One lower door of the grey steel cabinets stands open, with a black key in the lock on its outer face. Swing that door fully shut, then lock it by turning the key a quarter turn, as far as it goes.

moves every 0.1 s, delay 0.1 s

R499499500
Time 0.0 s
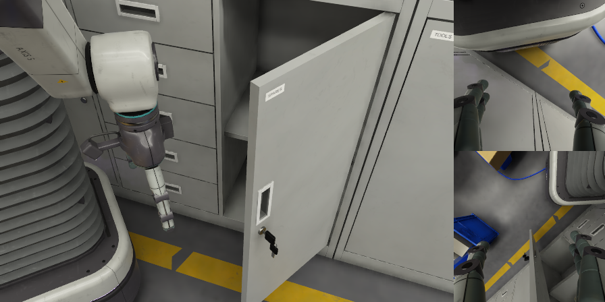C544 R470628359500600500456500590126t500425646i512574647m488574647e458492304 L329725493501600500403501476126t500575646i512426647m488426647e296580471

R502501499500501500500t500506500i500494500m500494500
R506505498499504500500t500512500i500489500m500489500 L499499500
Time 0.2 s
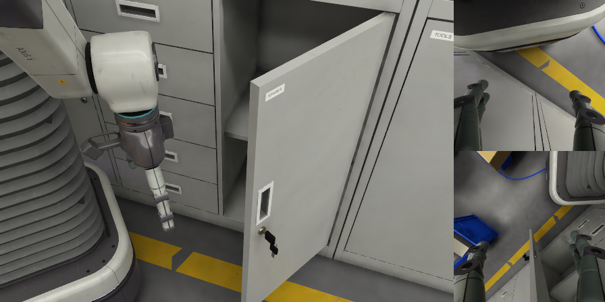C544 R470628359500600500456500590126t500425646i512574647m488574647e458492304 L329725493501600500403501476126t500575646i512426647m488426647e296580471

R512510495498508499500i500489500m500489500
R518516492498511499500t500510499i500490499m500490499
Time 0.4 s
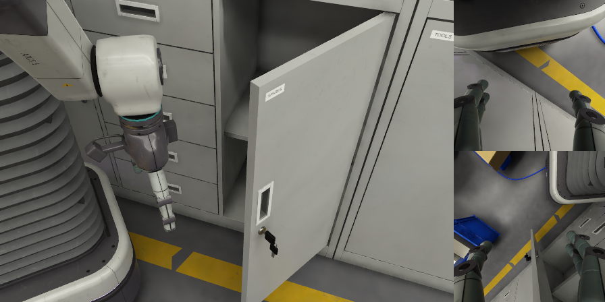C544 R472630358500600499460501592115t500433646i512566647m488566647e458494303 L329725493501600500403501476126t500575646i512426647m488426647e296580471

R523521491498513499500t500507500i500489500m500489500
R527523490497515499500t500506500i500489500m500489500
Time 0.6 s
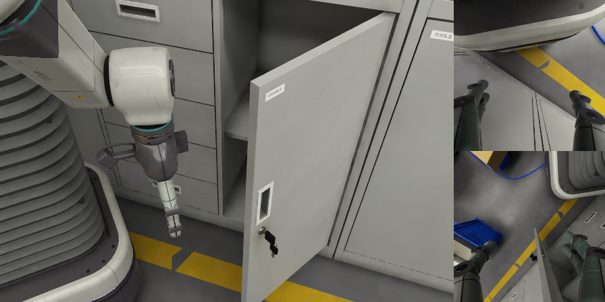C544 R476634357500600498468502595104t500439646i512560647m488560647e457499301 L329725493501600500403501476126t500575646i512426647m488426647e296580471

R528524489497516499500t500505500i500488500m500488500
R527523488497516498500t500506500i500489500m500489500
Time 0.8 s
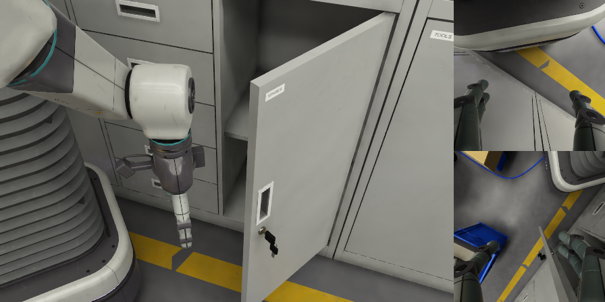C544 R483639354500600495479504598094t500442646i512553647m488553647e455508298 L329725493501600500403501476126t500575646i512426647m488426647e296580471

R525522488496515498500t500507500i500489500m500489500e461575487
R524522490496515499500t500508500i500488500m500488500
